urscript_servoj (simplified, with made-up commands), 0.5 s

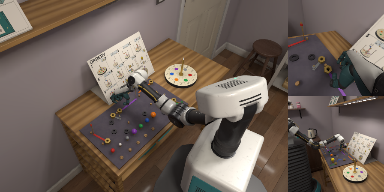R joints 39 16 69 42 -78 -19, 608 -261 850, -10 28 -95, 94 35 0, 21, tips 16 22 106, 17 72 107, 6 44 74, -10 40 66, -21 40 60. Torso joints 353. Base. Camera 14 391 1902, 36 -56 -75, -84 -55 0
servoj([0.6736, 0.2735, 1.2018, 0.7353, -1.3603, -0.3345])
rq_move(200)
set_thumb([0.016, 0.022, 0.106])
set_index([0.017, 0.072, 0.107])
set_middle([0.006, 0.044, 0.074])
set_ring([-0.010, 0.040, 0.066])
set_little([-0.021, 0.040, 0.060])
set_torso([0.353])
set_base([0.000, 0.000, 0.0000])

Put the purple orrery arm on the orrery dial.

servoj([0.6117, 0.2227, 1.2176, 0.6912, -1.3015, -0.3311])
set_thumb([0.017, 0.022, 0.106])
set_index([0.017, 0.072, 0.108])
